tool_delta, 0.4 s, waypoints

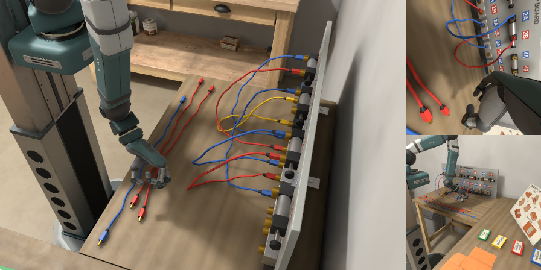R -147 782 575, -17 83 -53, 97 6 -23, 12, tips 17 27 107, 18 66 108, 7 44 74. Base. Camera 874, 0 71 71, 100 0 0

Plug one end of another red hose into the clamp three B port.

R512483546501502514500t500499500i500500500m500500500
